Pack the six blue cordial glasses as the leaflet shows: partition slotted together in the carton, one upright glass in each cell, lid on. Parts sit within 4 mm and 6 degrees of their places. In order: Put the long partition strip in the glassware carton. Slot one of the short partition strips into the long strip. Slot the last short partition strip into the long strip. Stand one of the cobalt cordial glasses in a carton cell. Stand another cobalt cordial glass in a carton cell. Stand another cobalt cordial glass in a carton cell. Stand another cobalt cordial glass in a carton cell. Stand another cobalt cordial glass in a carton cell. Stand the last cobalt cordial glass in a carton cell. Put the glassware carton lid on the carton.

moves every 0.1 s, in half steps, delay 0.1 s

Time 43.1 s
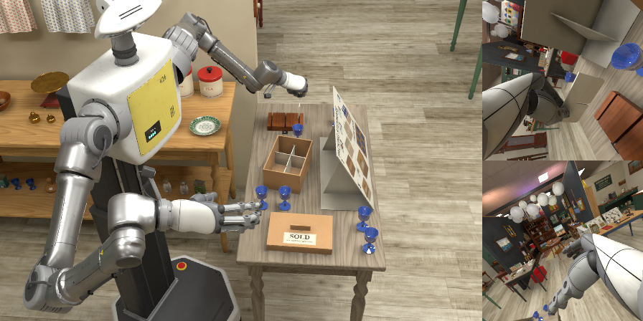C542 R482706450559543568579486440104t509490633i525612635m507613635r489613631e373752430 L543817711521582553404507527000t518453634i518442635m507453571r489455562e435732714

L482458431502540499500t505462478m500499498r500499499e488454511
L485472431502540499500t505462478m500499498r500499499e487470506
L483480432502540499500t505462478m500499499
L483488432500540500500t505462478
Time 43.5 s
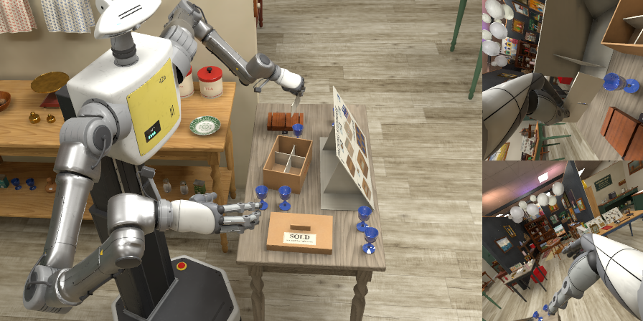C542 R482706450559543568579486440104t509490633i525612635m507613635r489613631e373752430 L540808696536581547415506553000t518453634i518442635m507452568r489454560e432725716

L482492431500540500500t505462478
L485496431502540499500t505462478
L483500432502540499500t505462478
L483502432500540500500t505462478
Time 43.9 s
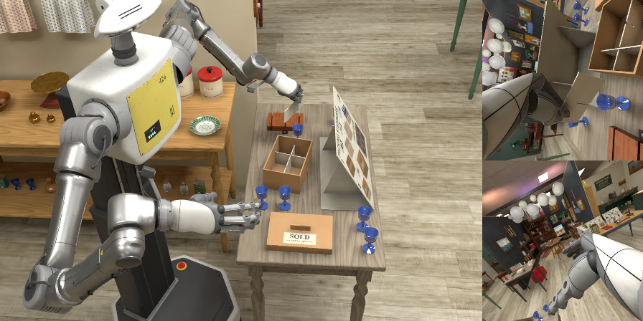C542 R482706450559543568579487440104t509490633i525612635m507613635r489613631e373752430 L538807682548580537433506574000t518453634i518442635m507452568r489454560e431725716

L483504432499540498500t505462478
L485506431499540498500t505462478
L485508431499540498500t505462478
L485508434502540499500t505462478
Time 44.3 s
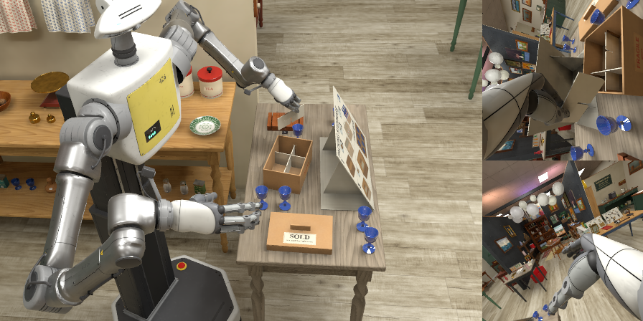C542 R482706450559543568579487440104t509490633i525612635m507613635r489613631e373751430 L535808667557579522456506590000t518453634i518442635m507452568r489454560e432727715

L485510434502542499500t504462478
L486510432500542500500t504462478
L486512432499540498500t504462478
L486512432499540498500t504462478
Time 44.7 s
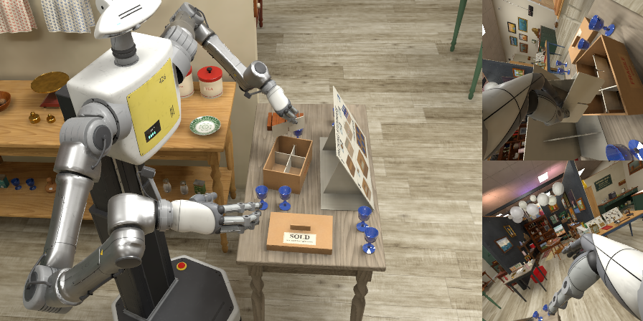C542 R482706450559543568579487440104t509490633i525612635m507613635r489613631e373751430 L532810652562578506483505598000t518453634i518442635m507452568r489454560e437730715

L486514432499540498500t504462478
L487514434500540500500t504462478
L487514434500542500500t504462478
L487514434499540498500t504462478e550524488
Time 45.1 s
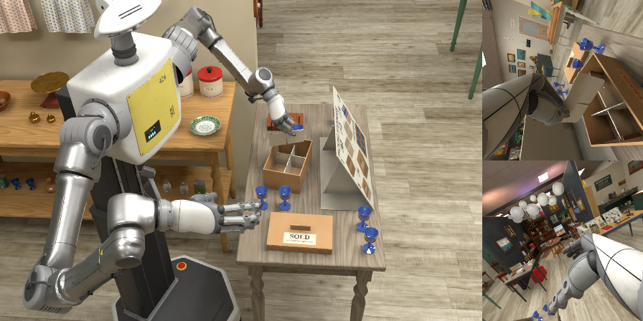C542 R482706450559543568579486440104t509490633i525612635m507613635r489613631e373751430 L530813637562577489511505599000t518453634i518442635m507452568r489454560e446733713

L488514438499538498500t504462478e546528486
L489510451498530501500t504462478
L494506468498520501500t504462478
L495504486498510501500t504462478
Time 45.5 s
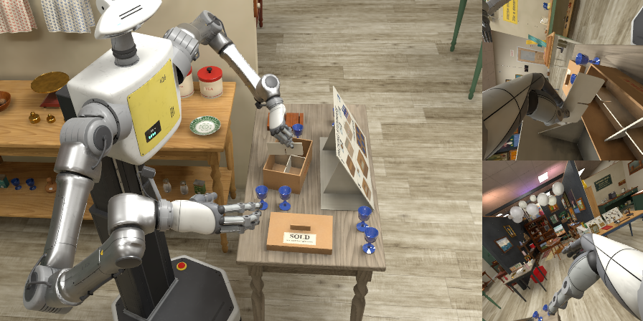C542 R482706450559543568579487440104t509490633i525612635m507613635r489613631e373752430 L528815625558577474534505594000t518453634i518442635m507452568r489454560e454737711

L498500494500504500500t504462478i509540474
Lt504462478
Lt504462478
L498500501t504462478
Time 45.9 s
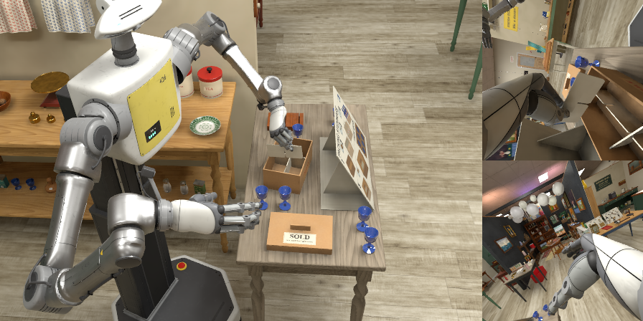C542 R482706450559543568579486440104t509490633i525612635m507613635r489613631e373752430 L527815624558577473537505593000t518453634i518442635m507452568r489454560e455737711

L501504504497502503500t504462478
L504506505494506505500t504463478
L507508505493506504500t504463478
L505510503494506502500t504463478
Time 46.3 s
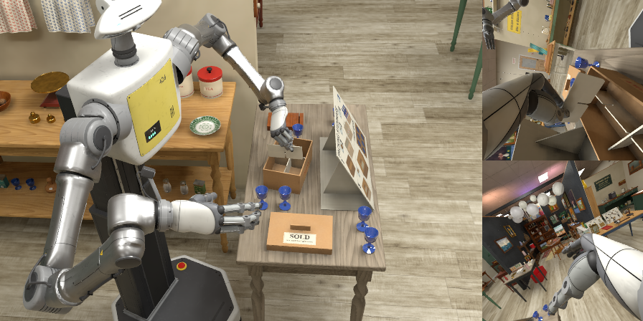C542 R482706450559543568579487440104t509490633i525612635m507613635r489613631e373752430 L528817624555577468540509591000t518453634i518442635m507452568r489454560e455740710

L500512503t504462478
L498510501t504463478
L496508501t504463478
L496506501t504463478
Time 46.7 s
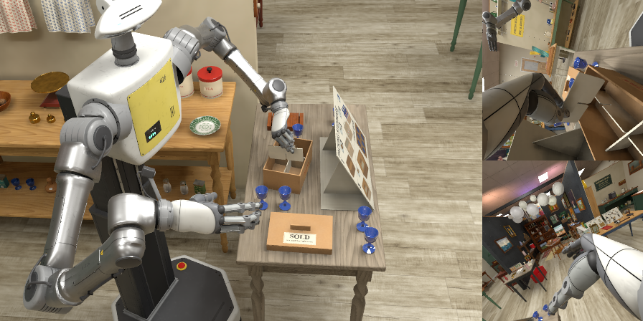C542 R482706450559543568579487440104t509490633i525612635m507613635r489613631e373752430 L529819624554577466541511591000t518453634i518442635m507452568r489454560e455742709

L498508501501500504500t504463478
L503508500502500509500t504463478
L504510499504500510500t504463478
L504512499504500510500t504463478
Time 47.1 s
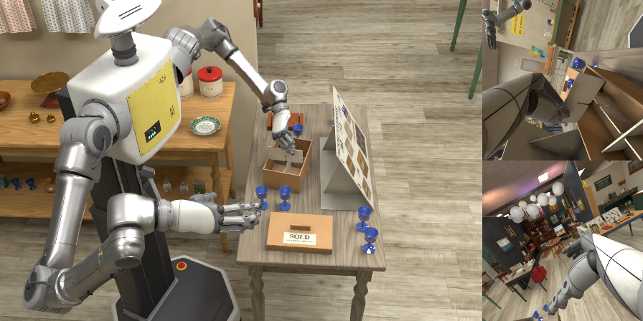C542 R482706450559543568579487440104t509490633i525612635m507613635r489613631e373752430 L529822624550580467540512591000t518453634i518442635m507452568r489454560e458742709

L503512500t504463478
L500514500501500504500t504463478
L499516498t504463478
L500516500501500502500t503463478
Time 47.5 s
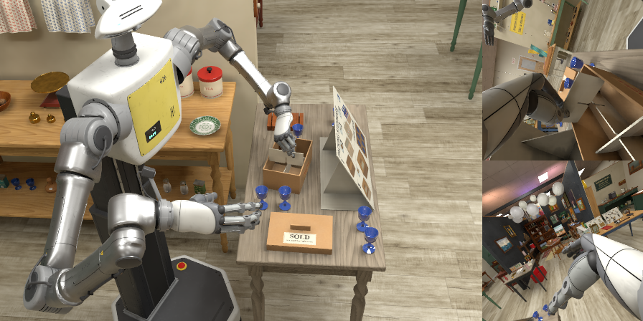C542 R482706450559543568579486440104t509490633i525612635m507613635r489613631e373752430 L530825624547582468540512591000t518453634i518442635m507452568r489454560e461743707

Lt503463478
Lt503463478
L497498500t503463478
Lt503463478
L497500500t503463478
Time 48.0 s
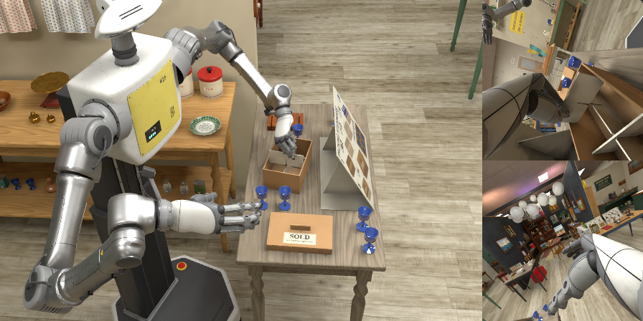C542 R482706450559543568579487440104t509490633i525612635m507613635r489613631e373752430 L530826624547583469540512591000t518453634i518442635m507452568r489454560e461744707

L497504500t503463478
L496510501t503463478
L497514503t503463479
L498516501t503463479
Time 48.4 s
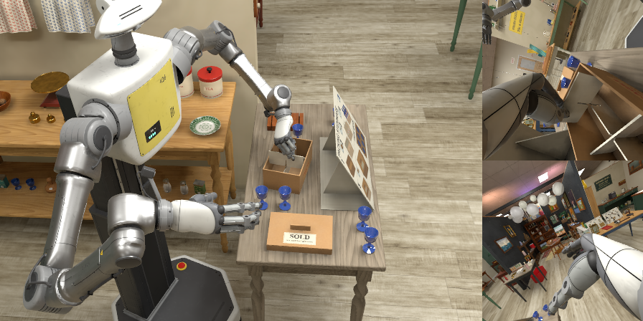C542 R482706450559543568579487440104t509490633i525612635m507613635r489613631e373752430 L529828624547583469540512591000t518453634i518442635m507452568r489454560e461745706

L497518500t503463479
L497520500t503463479
L498524501t503463479
L498528501t503463479
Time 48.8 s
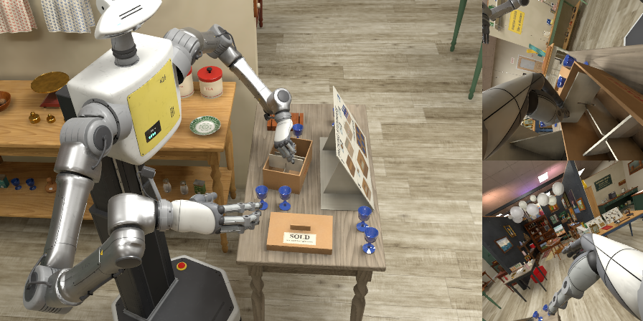C542 R482706450559543568579487440104t509490633i525612635m507613635r489613631e373752430 L529833624547583469540512591000t518453634i518442635m507452568r489454560e460749705

L498532501t503463479
L497532500t503463479
L497530500t503463479
L498528501t503463479
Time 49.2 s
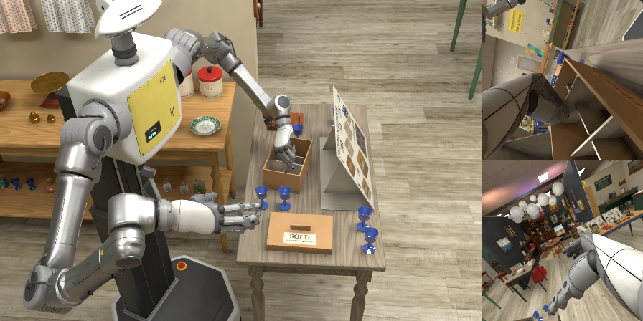C542 R482706450559543568579487440104t509490633i525612635m507613635r489613631e373752430 L529840624547582468540512591000t518453634i518442635m507452568r489454560e460754702

L498524501t503463479
L498516501t503463479
L497508500t503463479
Lt503463479
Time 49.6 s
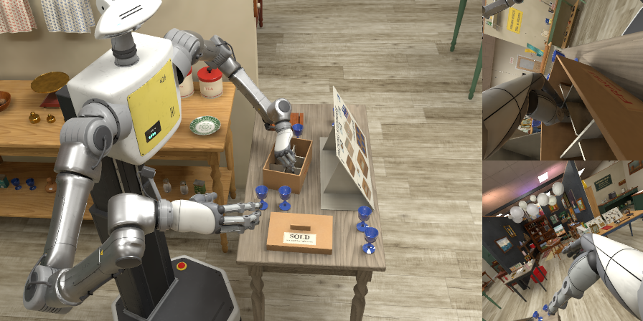C542 R482706450559543568579487440104t509490633i525612635m507613635r489613631e373752430 L529843624547582468540512591000t518453634i518442635m507452568r489454560e459757700

Lt503463479
Lt503463479
Lt501471485i506532482
Lt500490496i502512495
L498502501t500501500i500499500
hold
L498496501
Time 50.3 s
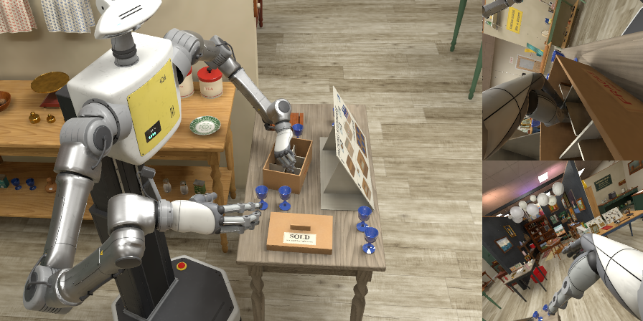C542 R482706450559543568579487440104t509490633i525612635m507613635r489613631e373752430 L529844624547583469540512591000t518455634i518440636m507452568r489454560e459757700

L500482500t500500499i500500499
L500464500t500502500i500498500
L497446500t499508500i499493500m500501503r500501503
L498432501499500498500t498512500i498490499m500503505r500502506
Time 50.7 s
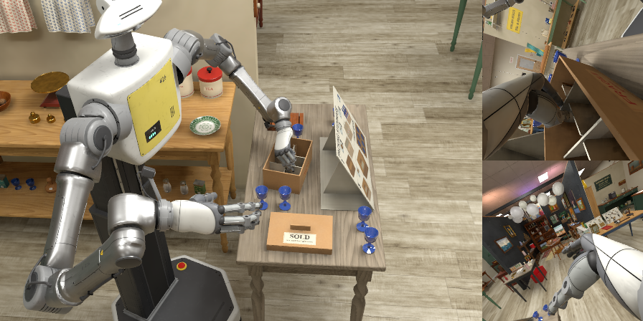C542 R482706450559543568579487440104t509490633i525612635m507613635r489613631e373752430 L529839624547583469540511591000t517457634i518438635m507452568r489454560e460752703

L498426501t499508501i499494500m500501507r500502508
L497430497t500502500i499500500r500502507
L496438474499496498500t500502500i500500501m500500503r500501505
L495448446497490497500t499506500i500496500m500500502
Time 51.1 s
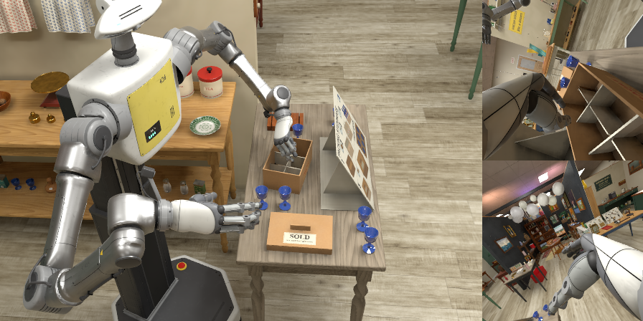C542 R482706450559543568579486440104t509490633i525612635m507613635r489613631e373752430 L529825624548582469540511591007t516466634i516431635m507453575r489457569e461741708

L496462416499484496500t499510500i500492500m500500502
L500476397501480492500t498511500i500490500m500500502r500500501
L506484388501478492500t498511500i499489500m500500502
L512488389498476491500t498511500i499489500m500500502
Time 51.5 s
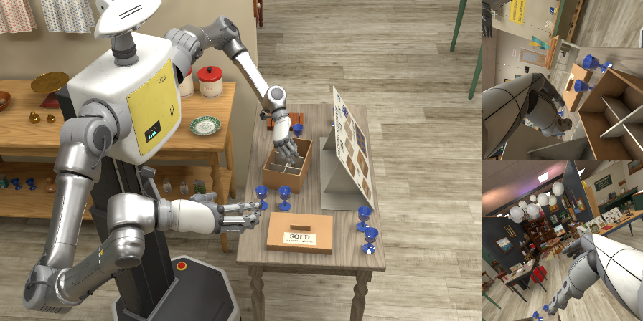C542 R482706450559543568579486440104t509490633i525612635m507613635r489613631e373752430 L529818606554580476528510595022t514476634i516422636m507454578r489457571e475739704

L521490391498476491500t498510500i500490500m500499502e635488432
L528494393501474492500e624510418
L535498395503474492500e602536408
L539502396505474490500e583556401
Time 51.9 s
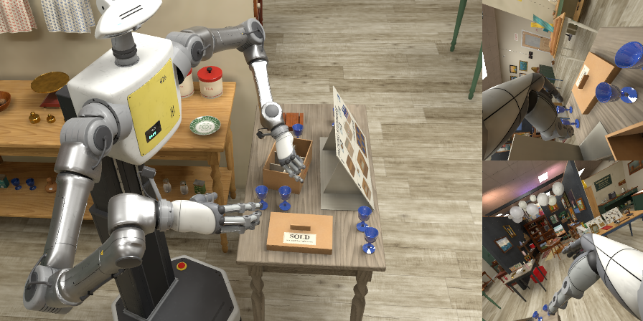C542 R483706450559543568579487440104t509490633i525612635m507613635r489613631e373752430 L535817584562577486511509599039t512487634i516411636m507453580r489457571e499741689

L548504397505474490500
L556506400506472492500
L564506404506472492500
L571508408505474490500e542552381
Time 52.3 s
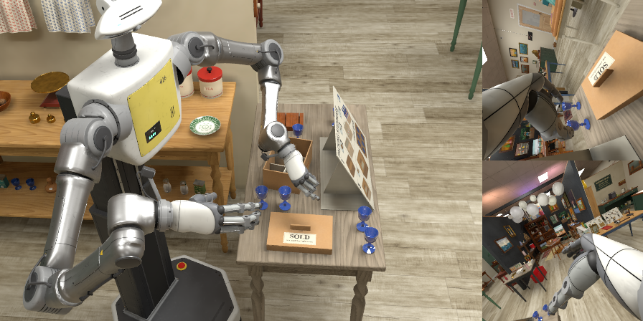C542 R482706450559543568579486440104t509490633i525612635m507613635r489613631e373752430 L546818563568573502492505600040t512488634i516411636m507453580r489457571e511754667

L578510413503474492500e536544381
L583510419505474493500e529538381
L587514426506474492500e523532381
L591516434506476492500e519524382
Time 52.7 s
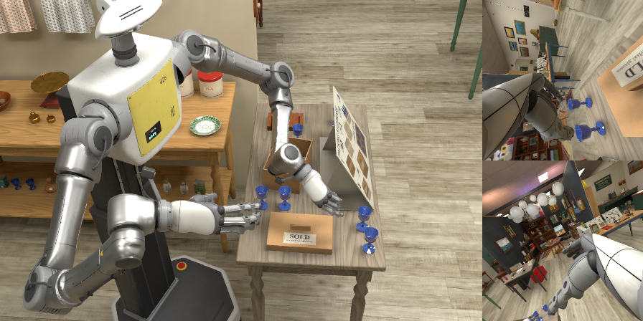C542 R482706450559543568579487440104t509490633i525612635m507613635r489613631e372751430 L563820547570569517474503596040t512488634i516411636m507453580r489457571e517761643

L593522442505476493500e513518387
L591526452503478495500
L570528468502486496500
L544528483503492497500
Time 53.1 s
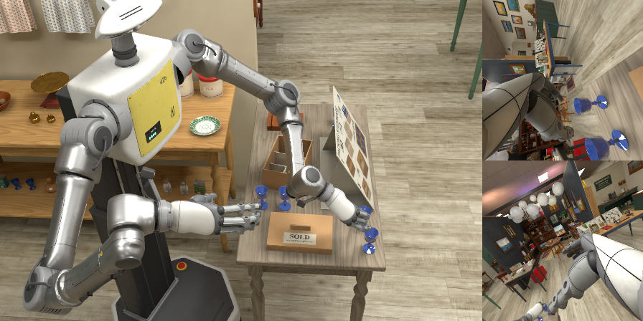C542 R482706450559543568579487440104t509490633i525612635m507613635r489613631e372751430 L582825536569565531458501591040t512488634i516411636m507453580r489457571e519765623

L520520496
hold
hold
hold
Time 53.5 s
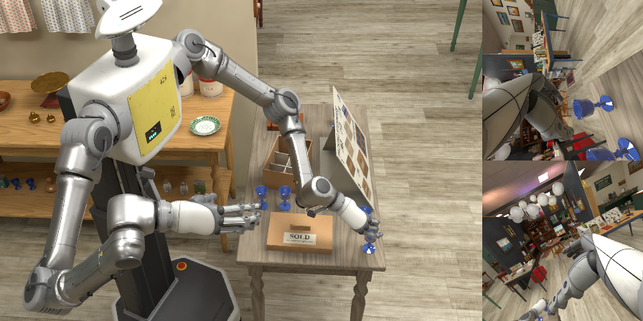C542 R482706450559543568579486440104t509490633i525612635m507613635r489613631e372752430 L586829534569564534456500590040t512488634i516411636m507453580r489457571e518766620

hold
hold
L497510503
L494520502t501497500i500501500
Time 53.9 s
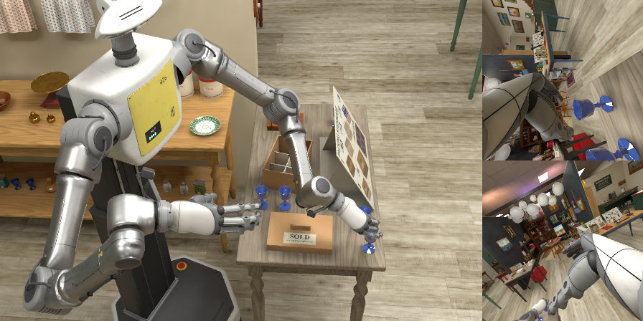C542 R482706450559543568579487440104t509490633i525612635m507613635r489613631e372752430 L586829534569565534456500590040t512488634i516411636m507453580r489457571e518766620

L494530502t501495500i500505500
L497532503t501495500
L498530504i500505500
L500522503i500505500
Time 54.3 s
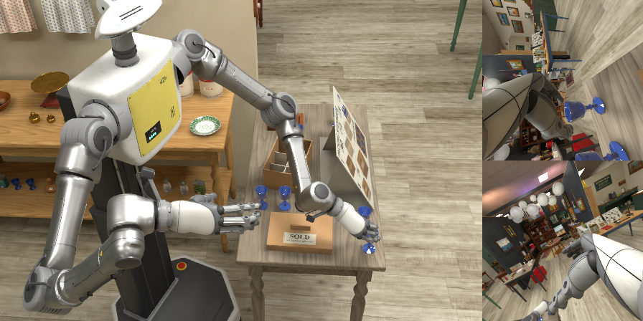C542 R482706450559543568579487440104t509490633i525612635m507613635r489613631e372752430 L586836534569564534456500590032t513483634i516415636m507453580r489457571e515769617

L498512501t500499500i500506500
Lt500498500i500506500
Lt501497500i500506500
Lt501496500i500506500
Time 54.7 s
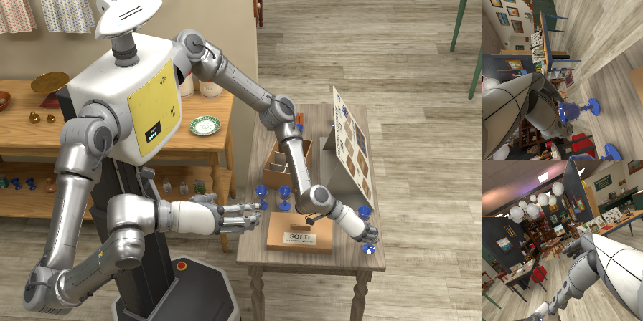C542 R482706450559543568579487440104t509490633i525612635m507613635r489613631e372752430 L585838534569565534456500590027t513481634i516422636m507453580r489457571e515770617

Lt501496500i500506500
Lt500498500i500504499
Lt500492499i501509498m500500498r500499498
Lt501486497i502513496m500500496r500500497
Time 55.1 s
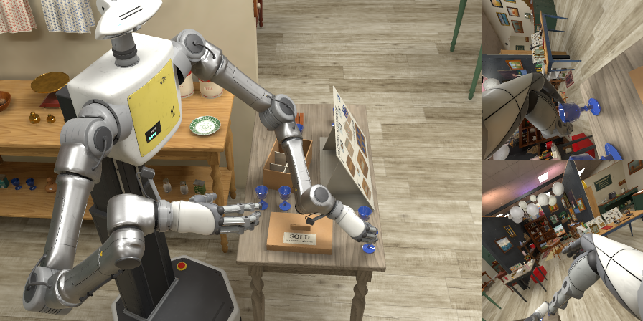C542 R482706450559543568579487440104t509490633i525612635m507613635r489613631e372752430 L586838534569565534456500590025t513480634i516425636m507453579r489457571e515770617

Lt501485497i502514496r500500497
Lt501484497i502515496m500500497r500500497
L498496504t501485497m500500497r500500497
L500496506t501485497m500500497r500500497
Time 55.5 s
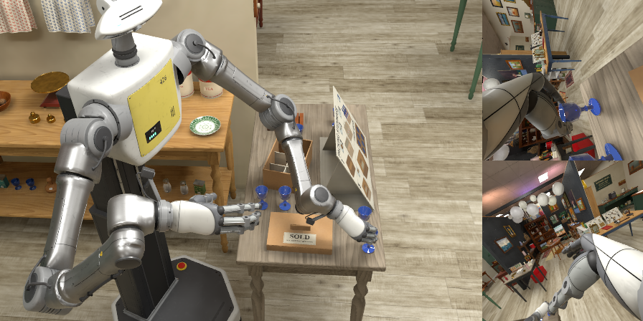C542 R482706450559543568579487440104t509490633i525612635m507613635r489613631e372752430 L586838534569565534456500590023t514479634i517426635m507453575r489456567e515770617

Lt501485497m500500497r500499497
Lt501485498m500500497r500499497
L498498501t501485498m500500497r500499497
Lt501485498m500500497r500499497
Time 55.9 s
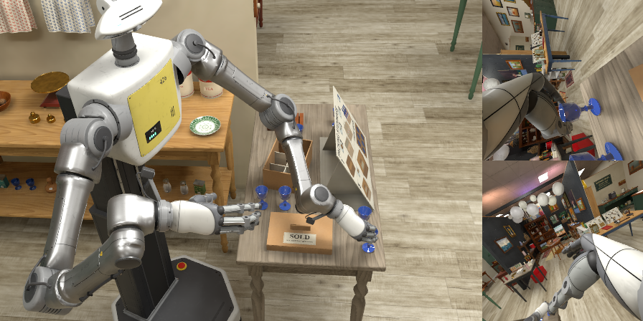C542 R482706450559543568579487440104t509490633i525612635m507613635r489613631e372752430 L586837535569565534456500590023t514479634i517426635m507453571r489455563e515770617

L498490501t501484497m500499497
L498476504t501484497r500499498e511488504
L485462510499502498500t501485497r500499499e514484522
L457454521499504498500t501485497e511486546
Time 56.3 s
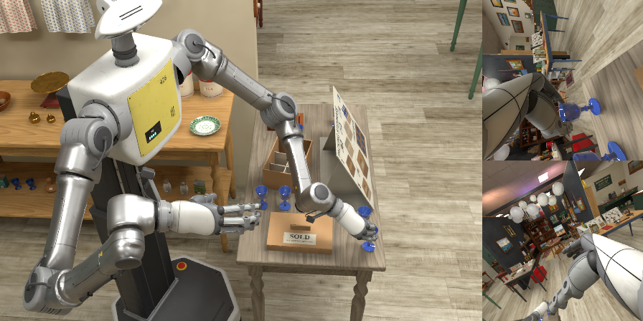C542 R482706450559543568579487440104t509490633i525612635m507613635r489613631e372752430 L585833535569564533457500590024t514479634i517426635m507452568r489454560e516768620

L432452538500506500500t501485497r500499500
L419454550500506500500t501485497
L417460560500506500500t501485497
L418466564500508500500t501485497e489488579
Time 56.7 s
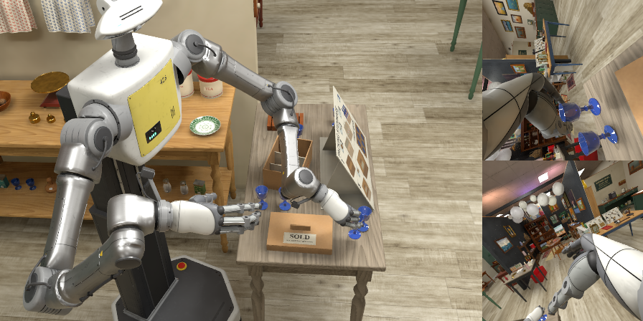C542 R482706450559543568579486440104t509490633i525612635m507613635r489613631e372752430 L570824544571564529461501592024t514479634i517426635m507452568r489453560e516766636

L422470569501508502500t501485497e489482579
L424472574503508500500t501485497e485482580
L428472579502508499500t501485497e480480584
L431472585500508500500t501485497e476474588
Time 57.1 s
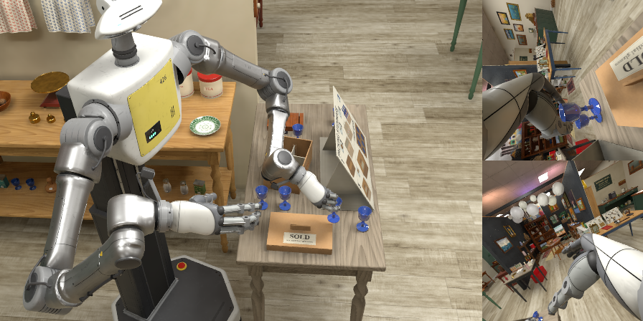C542 R482706450559543569579487440104t509490633i525612635m507613635r489613631e373752430 L554818558573564524467501595024t514479634i517426635m507452568r489453560e512762654

L436474588500508500500t501485497e474466589
L440476592500508500500t501485497e471458589
L448478596500508500500t501485497
L452480597501508502500t501485497
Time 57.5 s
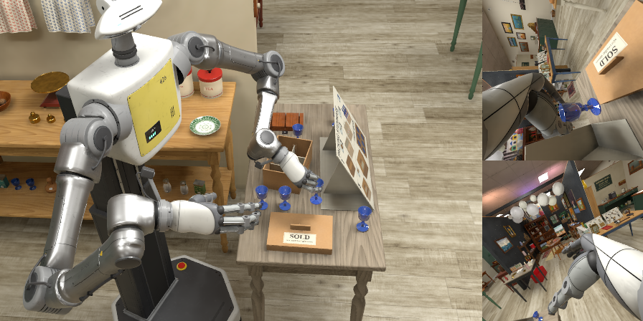C542 R482706450559543568579486440104t509490633i525612635m507613635r489613631e373752430 L542813576574565519474501596024t514479634i517426635m507452568r489453560e506753673

L458480601503508500500t501485497
L463480604502510499500t501485498
L470482606500510500500t501485498e464402580
L476484609500508500500t501485497
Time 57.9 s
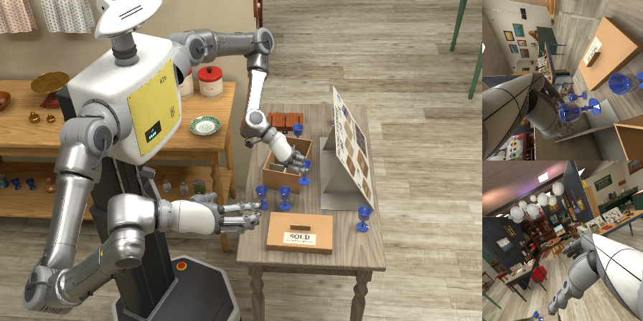C542 R482706450559543568579486440104t509490633i525612635m507613635r489613631e373752430 L534809596575564515480501598024t514479634i517426635m507452568r489453560e498737691

L481488609500508500500t501484497
L488492611500508500500t501484497
L494496609500508500500t501485497
L501504608500508500500t501485497
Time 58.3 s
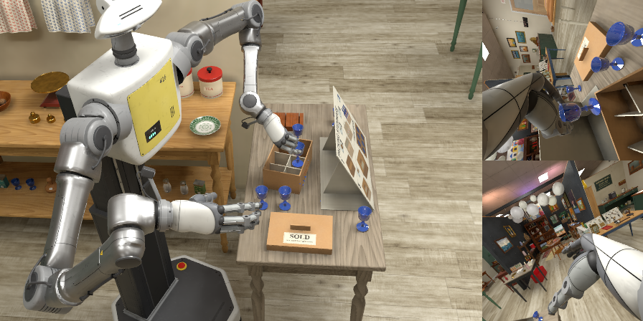C542 R482706450559543568579486440104t509490633i525612635m507613635r489613631e373752430 L532807618576564510486501599024t514479634i517426635m507452568r489453560e490716702

L506512588501506502500t501485497
L507518560501504502500t501485497
L505516530t501485497
Lt501485497i501515497
